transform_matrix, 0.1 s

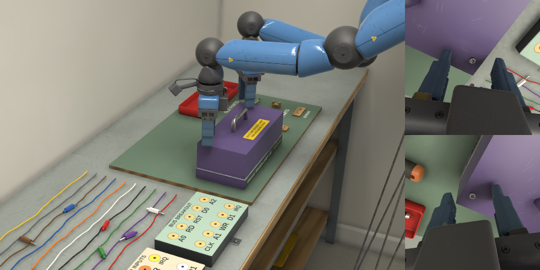R 501 -247 137, 0 0 -100, -15 99 0, 50. L 633 -17 138, 0 0 -100, 17 99 0, 55. Base. Camera 787 1435 873, -9 -89 -45, -100 8 2
right matrix: -0.988 -0.153 0.000 0.501 -0.153 0.988 -0.001 -0.247 0.000 -0.001 -1.000 0.137; gripper: 0.050
left matrix: -0.986 0.167 -0.001 0.633 0.167 0.986 0.003 -0.017 0.001 0.002 -1.000 0.138; gripper: 0.055
base: 0.000 0.000 0.000

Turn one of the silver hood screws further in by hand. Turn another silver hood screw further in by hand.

right matrix: -0.956 -0.293 0.001 0.500 -0.293 0.956 0.000 -0.249 0.000 -0.001 -1.000 0.153
left matrix: -1.000 0.002 -0.027 0.630 0.003 0.999 -0.039 -0.021 0.026 -0.039 -0.999 0.166
